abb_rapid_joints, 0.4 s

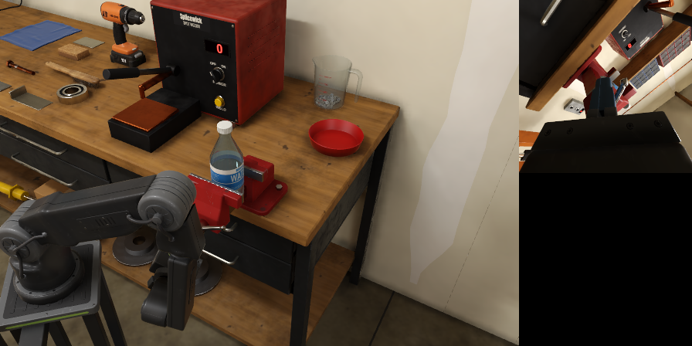R joints 26 61 128 91 100 -160, 290 59 -1, 47 87 17, -81 35 47, 0. Camera 277 -686 767, 19 76 -62, 97 -24 0
MoveAbsJ [26.1,60.7,127.6,90.8,100.0,-159.8], vmax, fine, tool0;
g_MoveTo 0.0;

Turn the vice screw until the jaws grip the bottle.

MoveAbsJ [24.9,44.2,137.6,92.3,99.8,-153.6], vmax, fine, tool0;
